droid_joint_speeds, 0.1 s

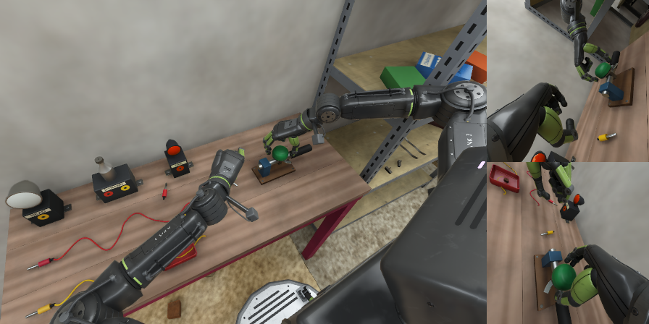R joints 110 54 -120 105 98 -38 1, 498 -183 100, -1 -1 -100, 68 74 -1, 63, tips 15 8 124, 24 86 125, 6 86 125, -10 40 66, -21 39 59. L joints 67 43 -78 121 19 -40 40, 501 4 141, 56 -26 -79, -42 73 -54, 16, tips 17 -26 106, 17 -68 108, 6 -44 74, -10 -40 66, -22 -39 59. Torso joints 358. Base. Camera 108 217 737, 51 -33 -79, -51 -86 2

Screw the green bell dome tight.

[-1.00, -0.06, 1.28, -0.68, 0.93, -1.00, -2.28, 0.35, 0.000, 0.000, 0.000, 0.000, 0.000, 0.000, 0.000, 0.000, 0.000, 0.000, 0.000, 0.000, 0.000, 0.000, 0.000, -0.01, 0.00, 0.00, 0.00, -0.02, 0.01, 0.00, 0.83, 0.000, 0.000, 0.000, 0.000, 0.000, 0.000, 0.000, 0.000, 0.000, 0.000, 0.000, 0.000, 0.000, 0.000, 0.000, 0.005, 0.000, 0.000, 0.00]
